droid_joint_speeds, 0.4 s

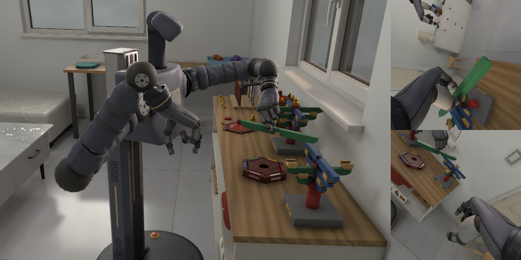R joints 9 71 44 120 103 -108 -4, 341 -401 332, 1 -1 -100, 82 57 0, 29, tips 15 16 125, 15 77 126, 7 43 74, -10 40 66, -22 39 59. L joints 101 37 -85 110 97 -54 -31, 499 6 285, 43 -6 -90, 13 99 0, 6, tips 15 -30 124, 16 -58 126, 6 -45 63, -10 -43 56, -22 -42 51. Torso joints 613. Base. Camera 674 -1157 694, -35 87 -35, 92 38 3

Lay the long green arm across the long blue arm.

[-0.01, -0.02, 0.01, 0.01, -0.01, -0.01, -0.01, 0.70, 0.000, 0.000, 0.000, 0.000, 0.000, 0.000, 0.000, 0.000, 0.000, 0.000, 0.000, 0.000, 0.000, 0.000, 0.000, 0.12, -0.49, -0.19, -0.68, -0.44, -0.01, 0.64, 1.00, 0.000, 0.000, 0.000, 0.000, 0.000, 0.000, 0.000, 0.000, 0.000, 0.000, 0.000, 0.000, 0.000, 0.000, 0.000, 0.005, 0.000, 0.000, 0.000]
